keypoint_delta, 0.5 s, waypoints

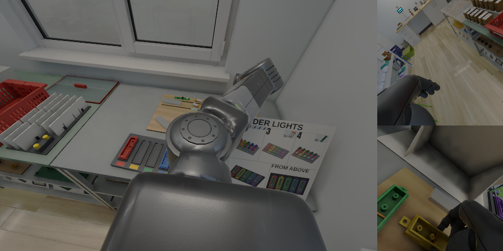R 269 576 550, 0 100 0, -18 0 -98, 18, tips 15 24 124, 15 70 125, 7 44 67, -9 41 60, -21 40 54. L -523 79 -144, 0 100 0, 99 0 -15, 96, tips 15 12 123, 21 -106 124, 4 -106 125, -13 -107 122, -28 -104 102. Base. Head -81 47. Camera 603, 3 74 68, 100 -4 0

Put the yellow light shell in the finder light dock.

R456447483495501486507501514t501514496i502485497m500501496r499501497l499501497 L500500500500500499500500499 B500500500
